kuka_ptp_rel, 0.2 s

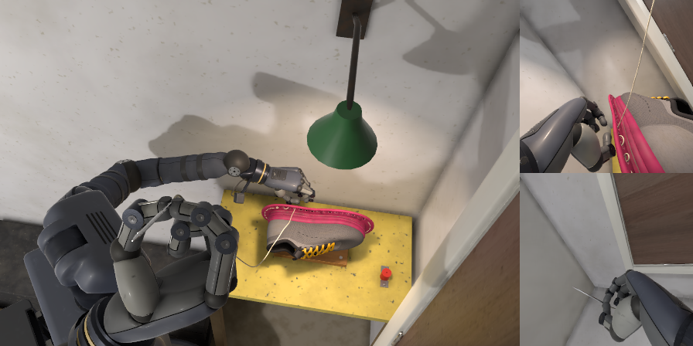R joints 152 28 -30 76 36 -80 149, 168 -252 1168, 28 50 82, 81 -58 8, 0, tips 18 39 106, 20 50 108, 7 44 69, -10 41 62, -21 40 56. L joints 30 39 -32 101 65 -36 -13, 611 132 209, 38 -39 -84, -65 53 -54, 5, tips 17 -33 106, 18 -61 108, 6 -44 74, -10 -40 66, -22 -40 59. Torso joints 768. Base. Camera 119 -448 1487, 28 47 -83, 87 -50 1

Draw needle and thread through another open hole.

R: PTP_REL {A1 -2.78, A2 2.20, A3 0.90, A4 6.36, A5 5.39, A6 -5.52, A7 -1.76}
L: PTP_REL {A1 -0.06, A2 0.11, A3 0.08, A4 0.17, A5 0.02, A6 -0.01, A7 0.07}
L: GRIP(4.8)
